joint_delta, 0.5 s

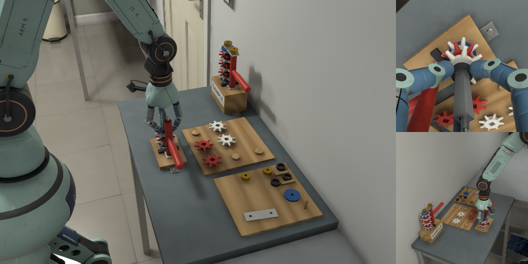R joints -10 13 129 -1 29 -14, 345 68 82, 1 2 -100, 90 43 2, 21, tips 0 -19 146, 16 9 146, -16 9 147. Torso joints 274. Base. Camera 172 -846 771, 23 76 -61, 96 -29 0

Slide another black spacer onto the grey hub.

R500504502500492500510t500495500i503502500m495503500 B500500500
